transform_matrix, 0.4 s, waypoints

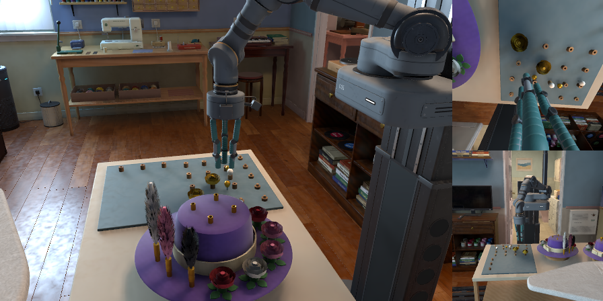R 448 -102 875, 2 5 -100, 76 -66 -1, 28. Camera 652 831 1336, -20 -89 -41, -98 22 0
matrix: 0.655 0.755 0.024 0.448 0.754 -0.655 0.050 -0.102 0.054 -0.015 -0.998 0.875; gripper: 0.028

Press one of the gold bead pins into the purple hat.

matrix: 0.666 0.746 0.002 0.433 0.746 -0.666 -0.002 -0.127 0.000 0.002 -1.000 0.839
